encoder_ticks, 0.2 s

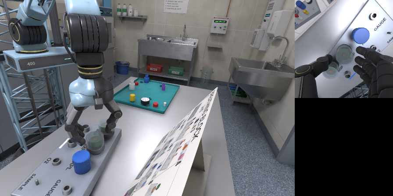R joints -8 47 -26 85 23 53 93, 811 -116 120, -1 -1 -100, -47 -88 1, 61, tips 0 -43 176, 30 41 178, 0 41 178, -30 40 178. Torso joints 551. Base. Camera 1180 -348 439, -55 72 -43, 77 63 6
1956,2584,1753,3019,2308,2656,3109,61,0,-43,176,30,41,178,0,41,178,-30,40,178,551,0,0,2048

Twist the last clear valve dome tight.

1999,2567,1821,3026,2251,2638,2870,61,0,-44,176,30,41,178,0,41,178,-30,40,178,551,0,0,2048
